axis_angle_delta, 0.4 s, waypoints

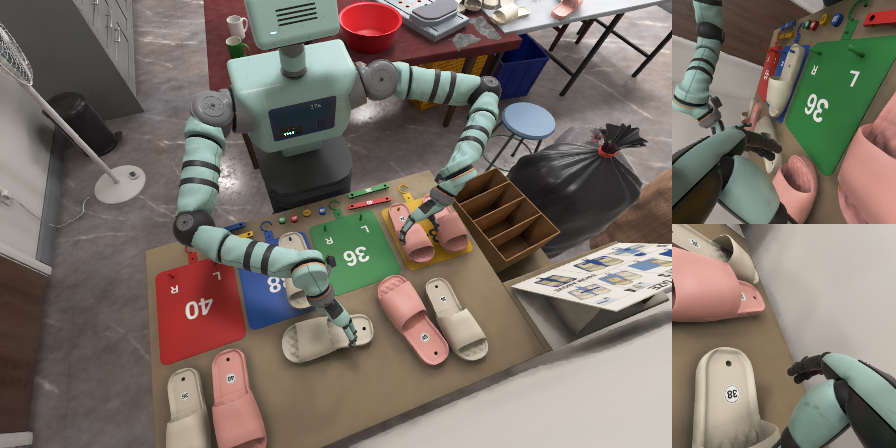R 636 -78 897, 9 -12 -99, 89 45 3, 81, tips 13 -17 100, 18 95 101, 4 96 102. L 479 224 925, 42 -1 -91, -1 100 -1, 81, tips 13 15 101, 18 -93 102, 4 -94 103. Base. Camera 804 -139 1715, -48 16 -86, 32 95 0

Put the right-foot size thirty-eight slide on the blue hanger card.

right position: 0.5 2.5 -0.2; rotation: -0.26 -0.02 -0.97 24.7; thumb: 0.0 0.0 -0.1; index: 0.0 0.0 -0.1; middle: 0.0 0.0 0.0
left position: 0.0 0.1 0.0; rotation: 0.06 -1.00 -0.01 0.1; thumb: 0.0 0.0 0.0; index: 0.0 -0.1 0.0; middle: 0.0 -0.1 -0.1
base: 0.0 0.0 0.0
